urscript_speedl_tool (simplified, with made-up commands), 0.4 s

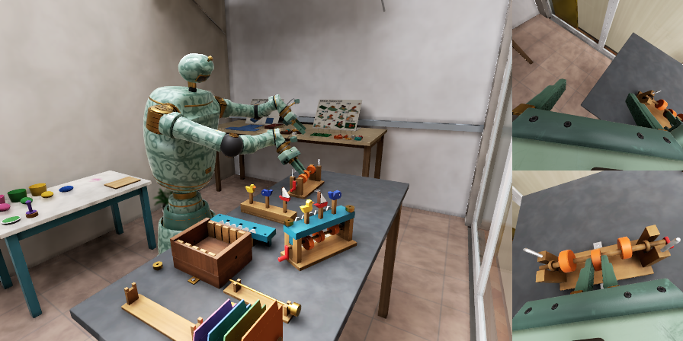R 198 420 1265, 59 71 -40, -56 0 -83, 15. L 244 283 1562, 69 71 -14, -18 -2 -98, 110. Base. Camera 503, -1 31 95, 100 4 0

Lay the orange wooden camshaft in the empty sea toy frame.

right: speedl(in_tool([-0.018, 0.001, 0.016, 0.00, 0.00, 0.00]), a=5)
right: rq_move(255)
left: speedl(in_tool([0.000, 0.000, 0.000, 0.00, 0.00, 0.00]), a=5)
left: rq_move(0)
set_base([0.000, 0.000, 0.000])
